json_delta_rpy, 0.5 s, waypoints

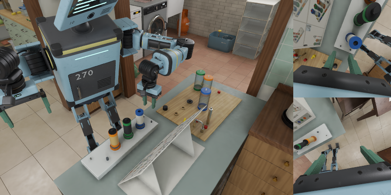R 392 -331 1183, 0 0 -100, 0 -100 0, 110. L 394 161 992, 0 0 -100, -91 -42 0, 38. Base. Camera 1023 -263 1650, -65 42 -63, 56 83 -2

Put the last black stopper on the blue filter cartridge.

{"right": {"position": {"x": -0.1, "y": 0.2, "z": 0.1}}, "left": {"position": {"x": -10.8, "y": 181.1, "z": -60.0}, "rotation": {"roll": 0.1, "pitch": 0.5, "yaw": -31.1}}, "base": {"forward": -0.2, "left": 0.1, "turn_left": 0.0}}
